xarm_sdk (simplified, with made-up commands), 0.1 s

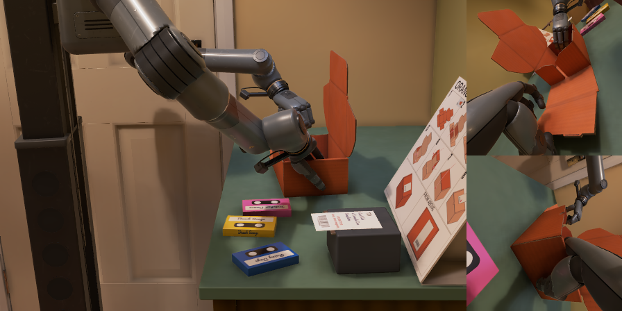R 494 -112 31, 55 7 -83, -2 100 7, 4, tips 16 37 123, 24 56 124, 6 57 124, -14 59 120. L 507 245 36, 24 -15 -96, -48 84 -26, 27, tips 17 -16 108, 27 -75 109, 6 -44 75, -13 -40 67. Base. Camera 243 -1476 544, 4 95 -31, 100 -6 -4
right.set_servo_cartesian([494.3, -111.8, 30.7, 175.1, 33.2, 178.7])
right.set_gripper_position(32)
right.move_thumb(16.1, 36.7, 123.0)
right.move_index(24.3, 56.3, 123.9)
right.move_middle(5.6, 57.3, 124.4)
right.move_ring(-13.7, 59.1, 120.1)
left.set_servo_cartesian([506.6, 245.2, 36.2, -165.1, 7.4, -148.2])
left.set_gripper_position(237)
left.move_thumb(17.3, -15.9, 108.1)
left.move_index(26.5, -74.6, 108.5)
left.move_middle(5.6, -43.7, 74.8)
left.move_ring(-13.1, -40.1, 66.7)
base.move(0.0, 0.0, 0.0)

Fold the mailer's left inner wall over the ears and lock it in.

right.set_servo_cartesian([494.1, -112.6, 22.5, 175.3, 32.7, 178.8])
right.set_gripper_position(0)
right.move_thumb(20.6, 60.2, 113.4)
right.move_index(23.4, 43.3, 118.9)
right.move_middle(5.6, 49.7, 121.3)
right.move_ring(-13.8, 57.9, 119.6)
left.set_servo_cartesian([506.9, 230.9, 58.5, -160.1, 7.2, -147.6])
left.set_gripper_position(200)
left.move_thumb(20.3, -20.9, 106.1)
left.move_index(27.1, -74.6, 108.5)
left.move_middle(5.6, -43.9, 74.5)
left.move_ring(-13.1, -40.1, 66.8)
